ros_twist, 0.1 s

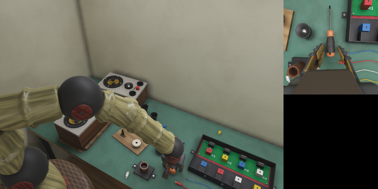R 498 -274 35, 32 6 -95, 20 -98 0, 52. Base. Camera -30 -477 954, 61 45 -65, 59 -81 0

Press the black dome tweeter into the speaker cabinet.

twist: {linear: {x: -0.025, y: -0.001, z: 0.062}, angular: {x: 0.00, y: 0.00, z: 0.00}}
gripper: {position: 0.052}
cmd_vel: {linear: {x: 0.000, y: 0.000}, angular: {z: 0.00}}
